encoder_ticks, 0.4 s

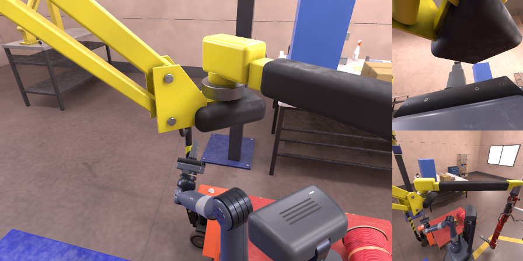R joints 41 15 103 -146 87 -54, 312 -385 1295, -4 -71 70, -98 18 12, 0. Torso joints 410. Camera 61 488 1892, 24 -83 -51, -96 -27 -1
2514,2217,3226,392,3040,1432,0,410

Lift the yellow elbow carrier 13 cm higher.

2599,2338,3067,300,3141,1452,0,410
